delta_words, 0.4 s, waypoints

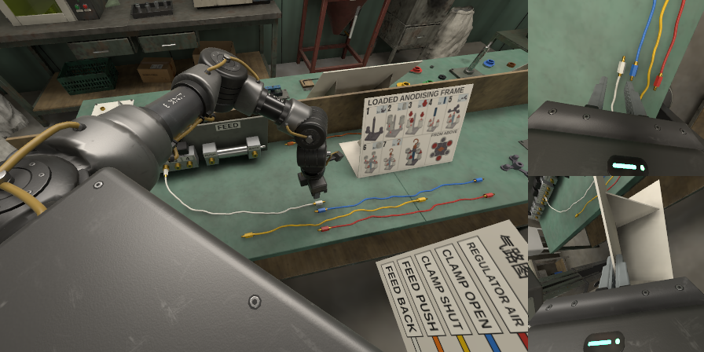R 466 418 -40, -49 79 38, 86 50 7, 3. L 170 654 396, 22 98 4, 20 0 -98, 31. Base. Head 33 55. Camera 738, 0 82 57, 100 0 0

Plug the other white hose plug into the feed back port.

R left 1 up 1 tipaway 0 close 3 L right 25 down 49 near 6 cw 1 tipright 1 close 10 B500500500
